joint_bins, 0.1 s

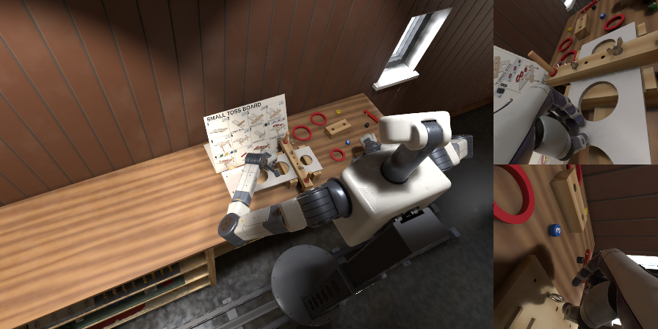R joints 18 65 -66 115 -8 -82 60, 397 -431 74, -5 -66 -75, 100 -7 0, 15, tips 14 25 124, 15 68 125, 7 44 74, -10 40 66, -21 39 59. L joints 21 38 -44 100 60 -49 -27, 480 111 80, 5 -10 -99, -49 86 -11, 13, tips 15 -33 124, 21 -61 126, 4 -61 125, -13 -62 122, -27 -64 109. Torso joints 830. Base. Camera -200 616 1362, 48 -27 -84, -40 -91 6

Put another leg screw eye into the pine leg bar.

128 128 128 128 128 128 127 41 128 128 128 128 128 128 128 128 128 128 128 128 128 128 128 128 128 128 128 128 128 128 73 128 128 128 128 128 128 128 128 128 128 128 128 128 128 128 128 128 128 128
